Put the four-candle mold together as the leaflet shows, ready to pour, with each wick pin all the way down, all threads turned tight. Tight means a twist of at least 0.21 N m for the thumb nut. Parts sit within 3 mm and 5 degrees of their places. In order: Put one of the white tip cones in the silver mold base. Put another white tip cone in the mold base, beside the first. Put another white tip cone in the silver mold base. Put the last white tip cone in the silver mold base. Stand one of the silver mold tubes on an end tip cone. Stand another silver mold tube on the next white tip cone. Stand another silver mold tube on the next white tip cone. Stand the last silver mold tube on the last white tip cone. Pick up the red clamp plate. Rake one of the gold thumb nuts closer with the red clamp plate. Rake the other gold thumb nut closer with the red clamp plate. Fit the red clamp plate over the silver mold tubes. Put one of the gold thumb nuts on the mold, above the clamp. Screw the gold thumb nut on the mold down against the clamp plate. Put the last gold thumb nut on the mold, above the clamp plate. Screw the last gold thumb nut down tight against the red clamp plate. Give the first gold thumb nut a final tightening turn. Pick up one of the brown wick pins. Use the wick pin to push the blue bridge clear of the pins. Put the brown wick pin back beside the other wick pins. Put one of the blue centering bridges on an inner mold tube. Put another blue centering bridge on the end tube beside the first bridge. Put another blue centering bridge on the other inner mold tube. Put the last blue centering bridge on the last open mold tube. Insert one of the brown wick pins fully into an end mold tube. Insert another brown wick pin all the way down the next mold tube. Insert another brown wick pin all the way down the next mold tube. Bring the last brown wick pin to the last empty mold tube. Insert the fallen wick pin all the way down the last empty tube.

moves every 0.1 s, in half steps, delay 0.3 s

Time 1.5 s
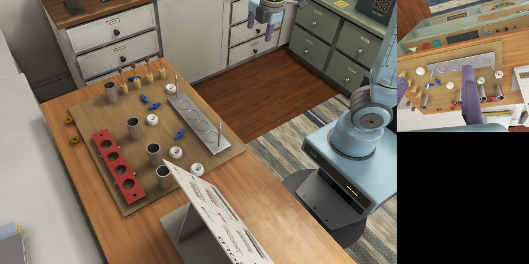C550 R548636450500600500553499415072e627581429

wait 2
R499500497 B500500498
R499500494500498500500 B500500496
R498500492 B500500494
R498500489500496500500 B500500493
R499500487500496500500 B500500491
R498500485500496500500 B500500489
R497500482500494500500 B500500487
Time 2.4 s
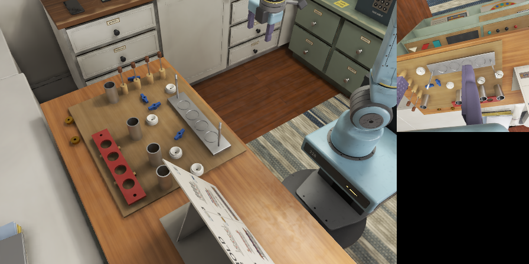C550 R548636450500600500553499415072e627581429

R497500479500494500500 B500500486
R497500479500494500500 B500500485
R496500476500494500500 B500500483
R496500473500492500500 B500500482
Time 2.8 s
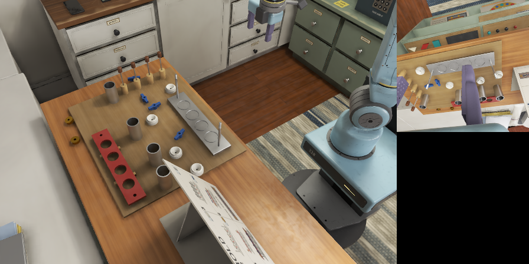C550 R548636450501600500553499415072e627581429

R497500472500492500500 B500500481
R497500472500492500500 B500500480
R495500471500492500500 B500500479
R494500468500490500500 B500500478
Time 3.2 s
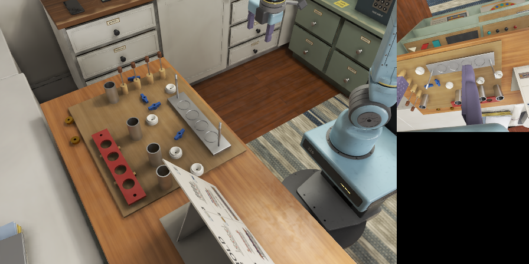C550 R548636450501600500553500415072e627581430

R494500468500490500500 B500500477
R496500469500492500500 B500500477
R495500466500490500500 B500500476
R495500466500490500500 B500500476
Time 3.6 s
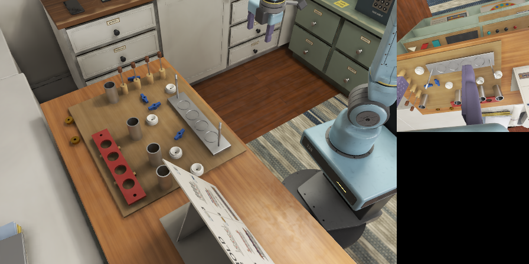C550 R548636450501600500554500416072e628581430

R495500466500490500500 B500500476
R495500466500490500500 B500500476
R495500466500490500500 B500500476
R494500468500492500500 B500500477
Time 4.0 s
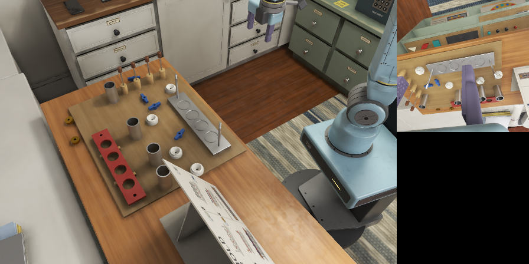C550 R548636450501600500554500416072e628581431

R494500468500492500500 B500500477
R495500466500490500500 B500500477
R496500469498490499500 B500500478
R497500472498492499500 B500500480
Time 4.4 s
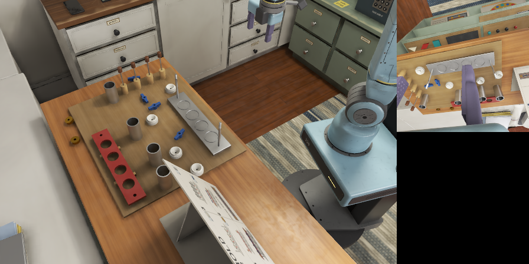C550 R548636450500600500553500415072e628581431

R496500473500492500500 B500500481
R496500473500492500500 B500500482
R496500476500494500500 B500500483
R497500479500494500500 B500500484
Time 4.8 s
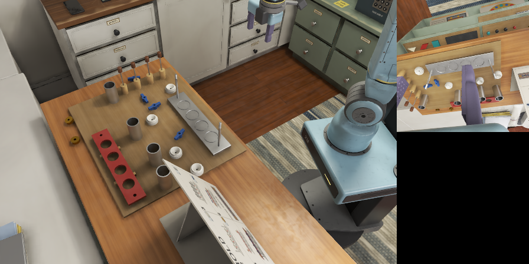C550 R548636450501600500554499416072e628581432

R497500479500494500500 B500500485
R497500482500494500500 B500500487
R497500486 B500500489
R499500487499496502500 B500500491
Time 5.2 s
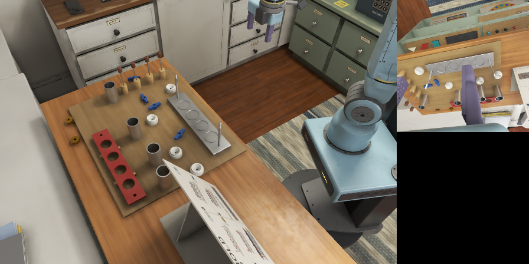C550 R548636450501600500554499416072e628581433

R498500489 B500500492
R498500492500498500500 B500500494
R499500494 B500500496
B500500497
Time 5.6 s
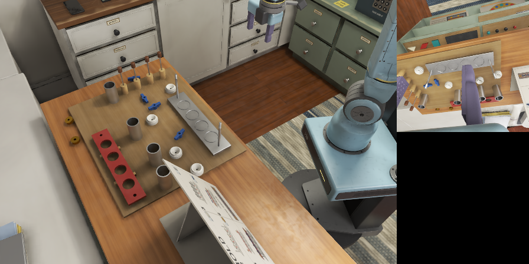C550 R548636450501600500554499416072e628581433

hold
hold
hold
hold
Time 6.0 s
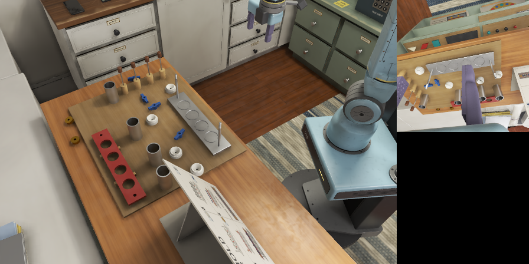C550 R548636450501600500553499415072e628581433

R500502500
Re500488500
Re499480502
Re497474501
Re497472501
Re496468502
Re496464502
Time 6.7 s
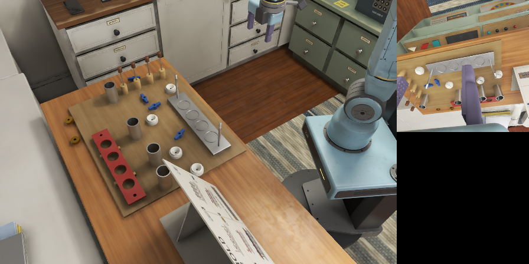C550 R548636450500600500553499415072e628579433

Re493460503
Re493460503
Re492460505
Re491460504
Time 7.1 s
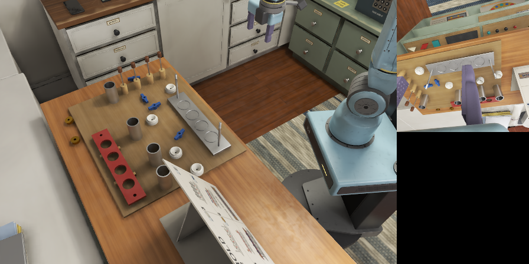C550 R548636450501600500553499415072e627572434

Re491460504
Re490462505
Re490466505
Re490470505
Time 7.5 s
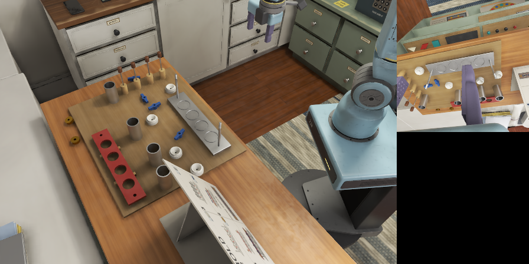C550 R548636450501600500554499416072e626563434

R500498500e492474505
Re493480503
hold
R500498500e497492501
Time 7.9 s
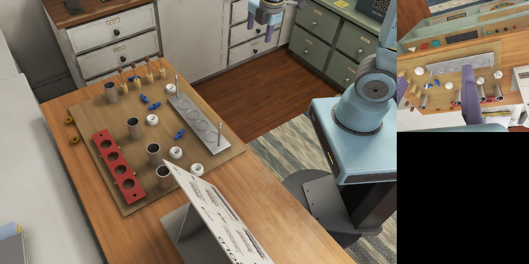C550 R548636450501600500553499415072e623555435

hold
hold
hold
hold
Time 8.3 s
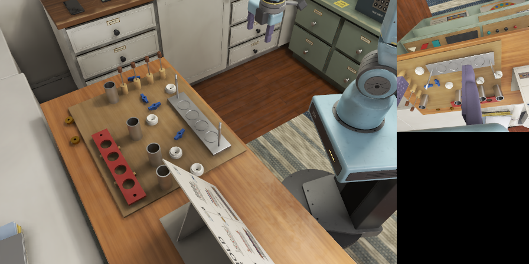C550 R548636450501600500553499415072e622552436

R487510506500494500480
R471522512500488500500
R449538520500480500500
R432552528500472500500
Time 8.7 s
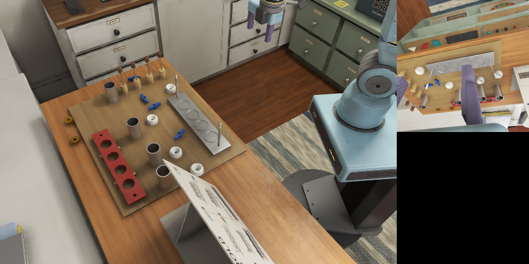C550 R548636450500600500554500416072e622552436

R422560533500468500500
R416564534502466501500
R417564533501466503500
R417564533499464502500
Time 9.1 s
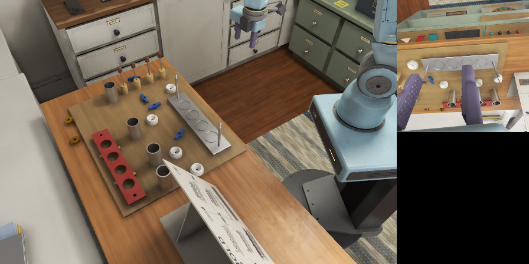C550 R536645455501600500568499426052e609555442

R418562535500466500500
R418562535502466501500e418558550
R417564533501466503500
R416564534501464503500
